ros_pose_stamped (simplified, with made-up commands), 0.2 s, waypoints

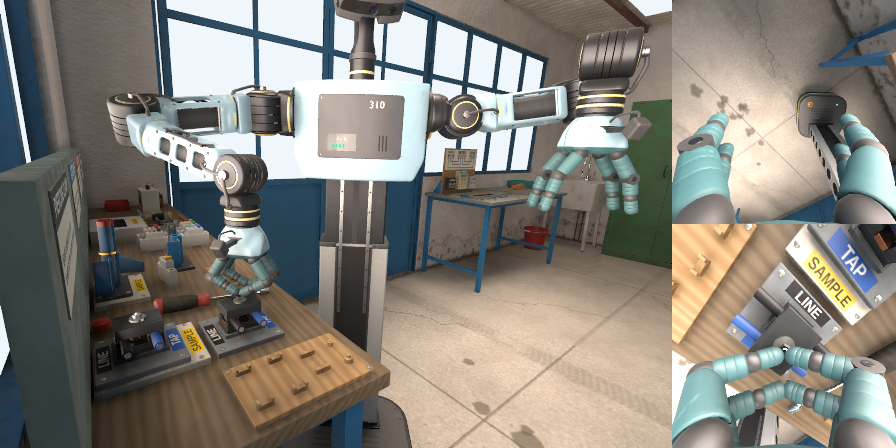R 370 -200 60, 1 0 -100, -13 -99 0, 0, tips 19 -8 109, 19 9 109, -19 6 108, -19 -6 108. L 365 360 253, 0 0 -100, 0 -100 0, 112, tips 19 66 131, 19 -66 131, -19 -66 131, -19 66 131. Base. Camera 922 -12 327, -97 -4 -22, -5 100 3
right_pose: {position: {x: 0.3698, y: -0.1997, z: 0.0605}, orientation: {x: 0.998, y: -0.063, z: 0.003, w: 0.002}}
right_gripper: {position: 0.0002}
right_thumb: {thumb_x: 0.0186, thumb_y: -0.0077, thumb_z: 0.1090}
right_index: {index_x: 0.0186, index_y: 0.0087, index_z: 0.1091}
right_middle: {middle_x: -0.0186, middle_y: 0.0056, middle_z: 0.1078}
right_ring: {ring_x: -0.0186, ring_y: -0.0057, ring_z: 0.1076}
left_pose: {position: {x: 0.3652, y: 0.3604, z: 0.2527}, orientation: {x: 1.000, y: 0.000, z: -0.001, w: 0.000}}
left_gripper: {position: 0.1117}
left_thumb: {thumb_x: 0.0186, thumb_y: 0.0661, thumb_z: 0.1311}
left_index: {index_x: 0.0186, index_y: -0.0661, index_z: 0.1310}
left_middle: {middle_x: -0.0186, middle_y: -0.0661, middle_z: 0.1310}
left_ring: {ring_x: -0.0186, ring_y: 0.0661, ring_z: 0.1310}
base: {forward: 0.0000, left: 0.0000, turn_left: 0.000}

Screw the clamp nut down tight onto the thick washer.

right_pose: {position: {x: 0.3695, y: -0.2000, z: 0.0601}, orientation: {x: 0.999, y: -0.050, z: 0.002, w: 0.002}}
right_gripper: {position: 0.0001}
right_thumb: {thumb_x: 0.0186, thumb_y: -0.0037, thumb_z: 0.1060}
right_index: {index_x: 0.0186, index_y: 0.0017, index_z: 0.1051}
right_middle: {middle_x: -0.0186, middle_y: 0.0016, middle_z: 0.1048}
right_ring: {ring_x: -0.0186, ring_y: -0.0017, ring_z: 0.1046}
left_pose: {position: {x: 0.3648, y: 0.3604, z: 0.2528}, orientation: {x: 1.000, y: 0.001, z: -0.001, w: 0.000}}
base: {forward: 0.0000, left: 0.0001, turn_left: 0.000}
